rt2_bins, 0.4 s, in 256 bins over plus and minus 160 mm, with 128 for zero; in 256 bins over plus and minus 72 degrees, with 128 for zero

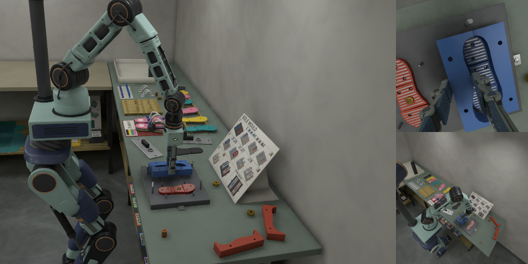R 396 -199 811, 1 8 -100, 1 100 8, 35. Base. Camera 96 -1467 1559, 27 87 -41, 96 -27 8

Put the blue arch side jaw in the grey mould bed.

0 128 129 121 128 128 128 211 128 128 128
